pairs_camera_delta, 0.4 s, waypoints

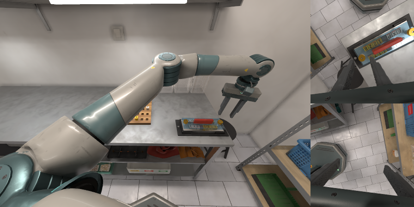R 570 252 183, 0 76 65, 91 27 -31, 128. L 381 55 558, 1 75 66, -93 -24 28, 46. Base. Head 24 41. Camera 550, 0 -76 -66

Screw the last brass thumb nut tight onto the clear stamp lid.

R: rotation rx=+0.0 ry=+0.1 rz=-0.1 | L: position x=-24 y=-28 z=-63 rotation rx=-0.2 ry=-0.2 rz=+0.2 grip=+24 | base forward=+0 left=+0 turn_left=+0.0 | head pan=-0.1 tilt=+0.0
